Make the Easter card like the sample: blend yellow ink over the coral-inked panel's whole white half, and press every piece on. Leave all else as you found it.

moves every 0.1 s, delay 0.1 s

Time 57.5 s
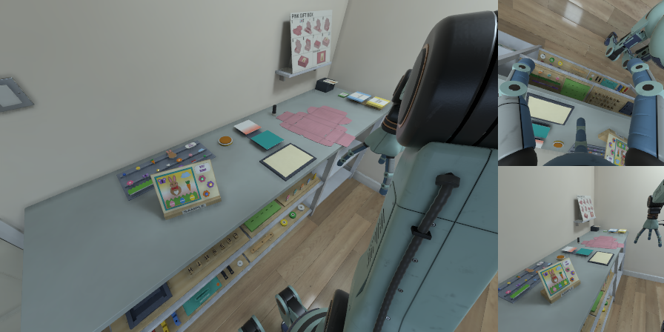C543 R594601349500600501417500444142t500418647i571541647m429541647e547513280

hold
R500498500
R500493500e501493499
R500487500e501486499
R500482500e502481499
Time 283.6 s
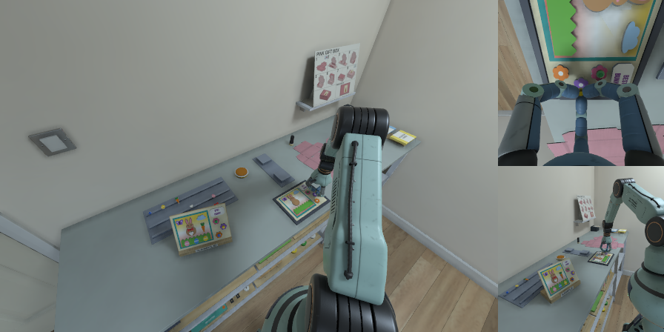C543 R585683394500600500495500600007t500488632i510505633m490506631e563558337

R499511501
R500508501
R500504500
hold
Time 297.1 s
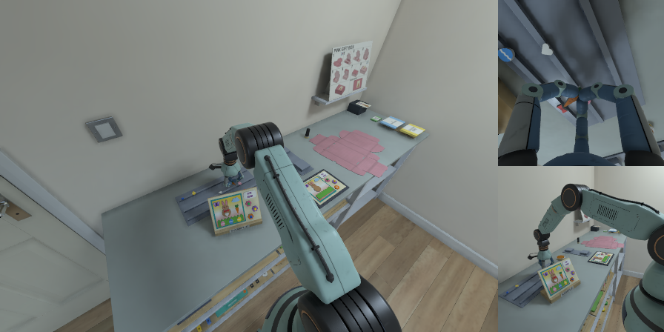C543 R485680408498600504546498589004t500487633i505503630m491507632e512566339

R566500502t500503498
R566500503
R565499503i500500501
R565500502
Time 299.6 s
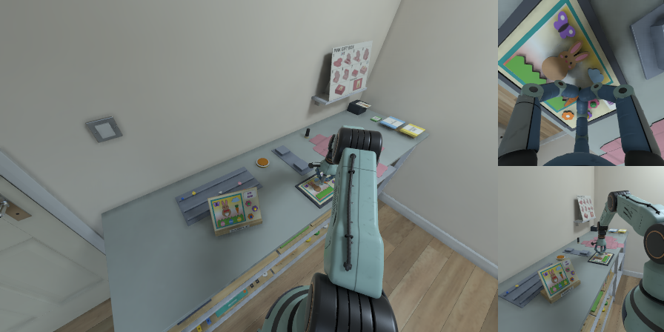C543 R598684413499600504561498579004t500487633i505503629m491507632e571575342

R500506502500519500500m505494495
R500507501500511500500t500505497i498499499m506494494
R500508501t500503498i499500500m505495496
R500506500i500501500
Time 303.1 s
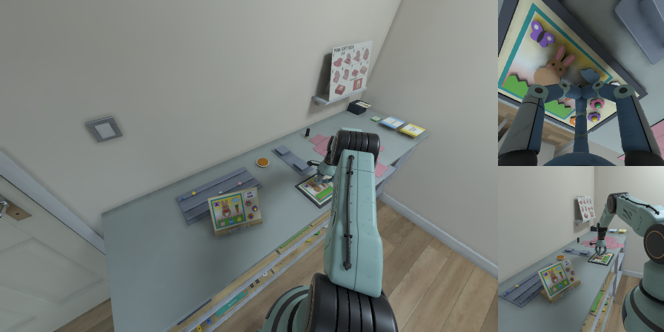C543 R599686413499600504571498570000t500493633i507504634m493504634e571577343

R502504492
R501505496
R500505500
R500506500
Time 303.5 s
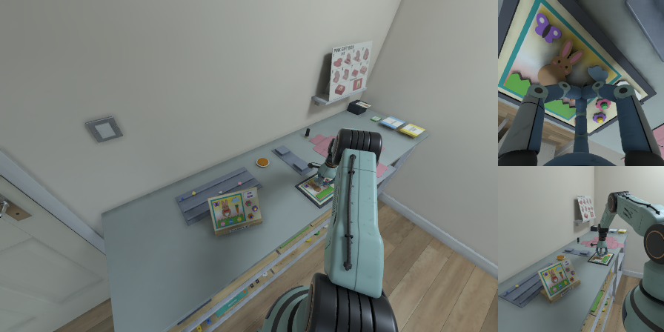C543 R599687411499600504571498570000t500493632i507504633m493504633e571576343

R500506500t500507496i490494493m510494493
R500506500t500511492i485491487m516491487
Rt500513490i482489484m518489484
Ri483490485m517490486
hold
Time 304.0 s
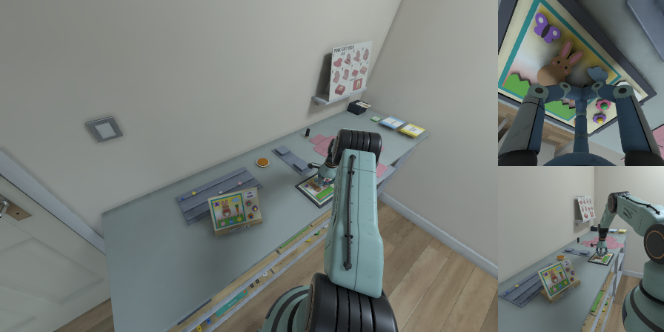C543 R599687411499600504571498570000t500494631i506503632m494504631e572576343

R500502500
R500496500
R500494500
R500495500
hold
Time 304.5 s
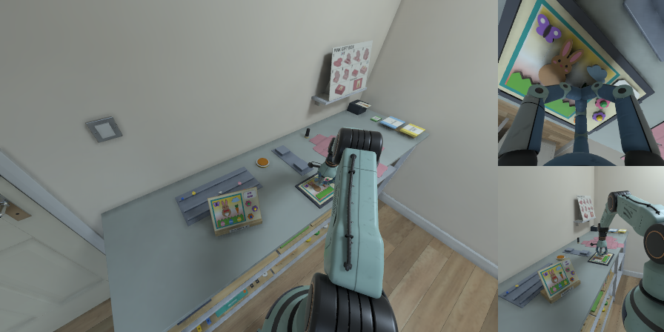C543 R599686411499600504571498570000t500494632i505503632m494503632e571575342

hold
hold
R500498500t500510492i486492487m514492487
R499495500t500501496i495497493m505497494
R492488499t500491501i506504499m494504500
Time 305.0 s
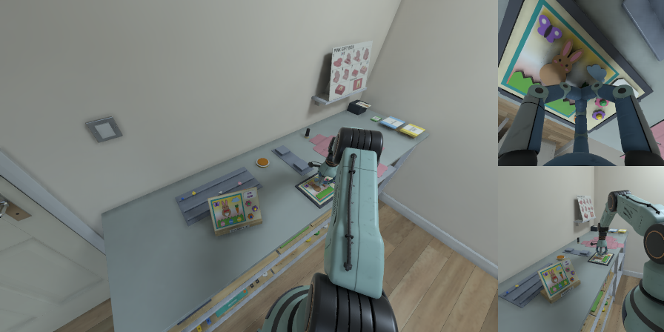C543 R599685411499600504571498570000t500494631i506503632m494503631e571574342

R482483497500499500500t500487502i511507501m489507501
R463487495500497499500
R446495494499496499500t500494501
R439499493499496500500t500499500i502501501m498501501
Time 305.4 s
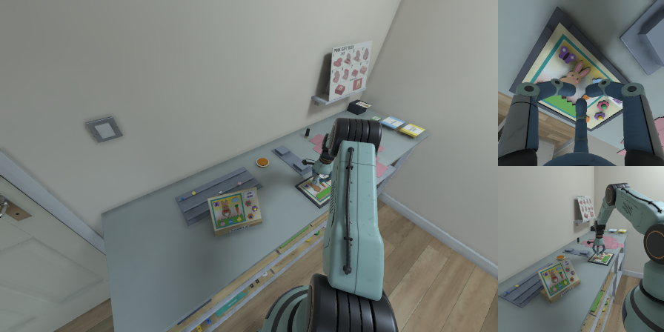C543 R584680409500600504569497573021t500481633i516509633m484509632e562564341

R438500492499496500500
R438500492499496500500
R437500493499495500500
R436500493500495500500
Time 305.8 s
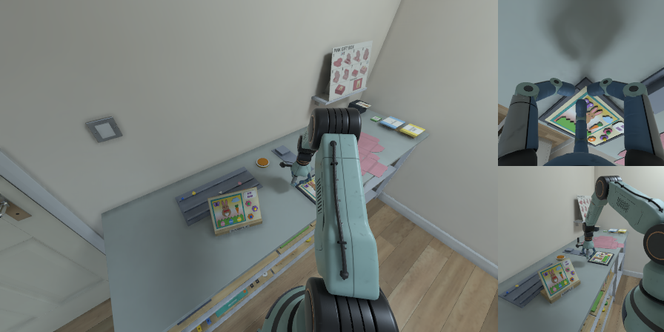C543 R556680406500600503563497577021t500482633i516509633m484509633e546558340

R438501493500496501500
R438500493499496501500
R437500493499496500500
R436500493499495500500
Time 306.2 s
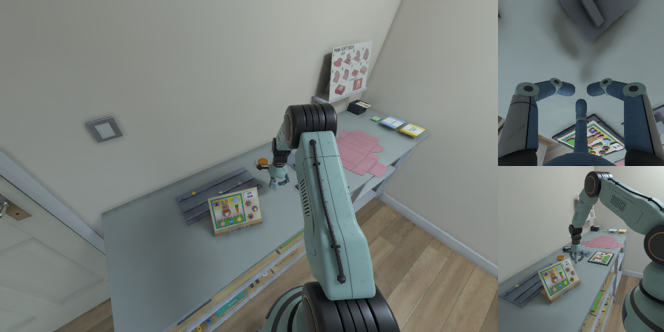C543 R528680403501600502558498581021t500482633i516509633m484509633e531556339

R436500493499495500500
R437500493499496500500
R438500492499496501500
R437500493500495501500
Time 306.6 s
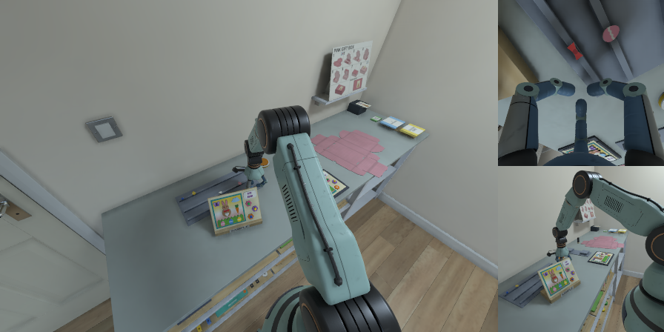C543 R496680399501600501552499586021t500482633i516509633m484509633e516558337

R437500493500495500500
R439501493499496500500
R442501494499496501500
R452500495500497501500
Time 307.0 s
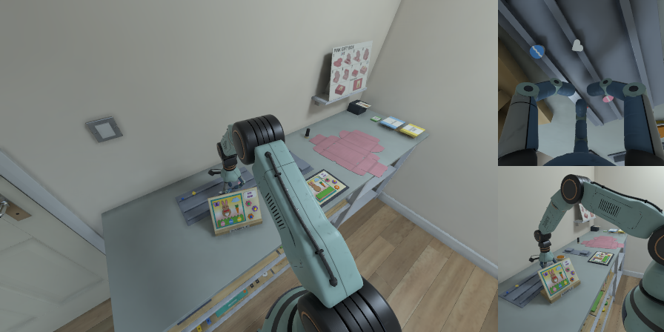C543 R473680396501600500547499588021t500482633i516509633m484509633e502564334

R466500496500498501500
R483500498
hold
hold
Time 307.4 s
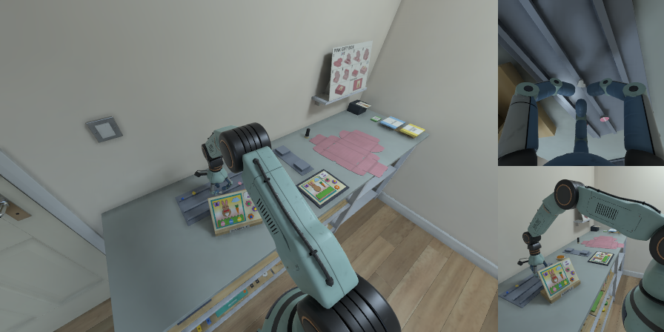C543 R463680395500600500545500589021t500482633i516509633m484509633e498567333

hold
R500500500
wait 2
R500508500
R500517501500501499500
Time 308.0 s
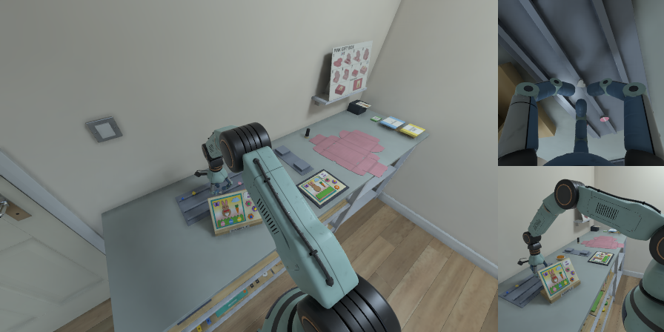C543 R463680395500600500545500589021t500482633i516509633m484509633e498568334

R500518501
R500514500500500500500
R500507500
hold
